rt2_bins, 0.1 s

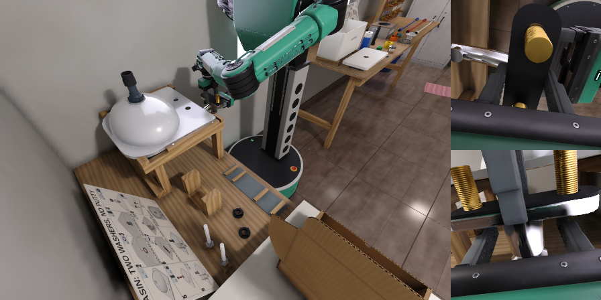R 339 -130 145, 99 9 13, 9 -100 -1, 76. L 332 -129 179, 0 0 -100, -100 -2 0, 48. Base. Camera 879 667 751, -43 -56 -70, -76 65 -5

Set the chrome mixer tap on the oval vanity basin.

0 128 128 128 128 128 128 172 128 128 128 128 128 128 185 128 128 128
